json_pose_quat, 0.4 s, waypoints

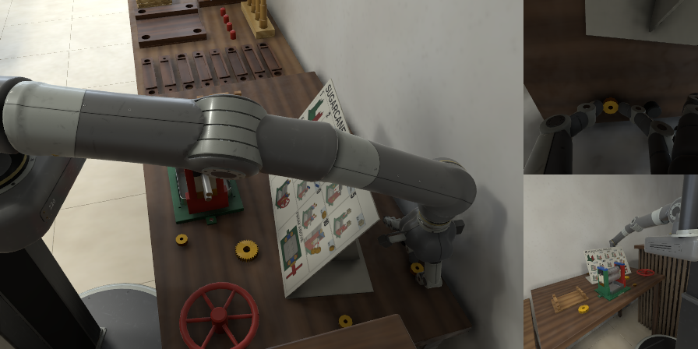R 833 97 25, 11 5 -99, -20 98 3, 24, tips 0 -25 176, 30 123 158, 0 22 178, -30 121 160. Base. Camera 532 -427 845, -6 68 -73, 100 9 0
{"arm": {"position": [0.833, 0.097, 0.025], "rotation": [0.059, -0.102, 0.993, 0.019], "gripper": 0.024, "thumb": [0.000, -0.025, 0.176], "index": [0.030, 0.123, 0.158], "middle": [0.000, 0.022, 0.178], "ring": [-0.030, 0.121, 0.160]}, "base": [0.000, 0.000, 0.000]}

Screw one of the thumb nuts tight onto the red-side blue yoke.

{"arm": {"position": [0.833, 0.097, 0.033], "gripper": 0.005, "thumb": [0.000, 0.004, 0.163], "index": [0.030, 0.110, 0.168], "middle": [0.000, -0.019, 0.156], "ring": [-0.030, 0.110, 0.168]}}
